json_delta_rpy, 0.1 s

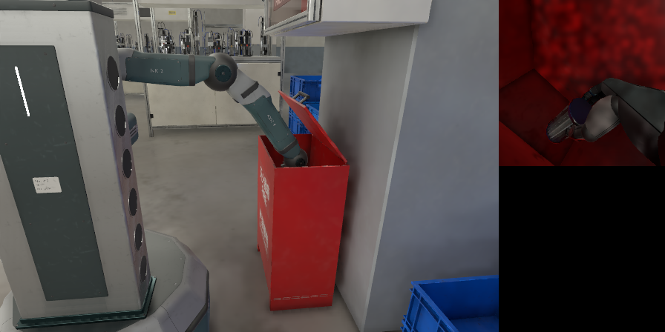R 190 -607 286, 3 32 -95, 6 -95 -32, 48, tips 15 15 124, 22 79 125, 4 78 125. Camera -716 -330 838, 93 -9 -36, -10 -99 0

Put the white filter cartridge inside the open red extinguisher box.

{"arm": {"position": {"x": 1.3, "y": -0.8, "z": -2.8}, "grip": 0.35}}
